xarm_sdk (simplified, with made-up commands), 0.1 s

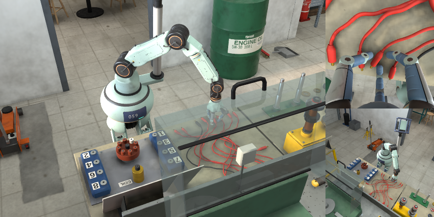R 299 411 17, 0 0 -100, -28 -96 0, 36, tips 0 -26 147, 23 13 147, -23 13 146. Base. Camera 1617 -423 1280, -74 29 -60, 38 92 -3
arm.set_servo_cartesian([299.0, 411.0, 17.1, -179.9, -0.1, -16.4])
arm.set_gripper_position(216)
arm.move_thumb(0.0, -26.4, 146.8)
arm.move_index(22.8, 12.6, 146.9)
arm.move_middle(-22.5, 12.6, 146.5)
base.move(0.0, 0.0, 0.0)

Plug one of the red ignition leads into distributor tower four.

arm.set_servo_cartesian([299.0, 411.0, 17.1, -179.8, -0.2, -16.4])
arm.set_gripper_position(181)
arm.move_thumb(0.0, -20.4, 146.9)
arm.move_index(17.8, 10.6, 146.9)
arm.move_middle(-18.5, 10.6, 146.5)
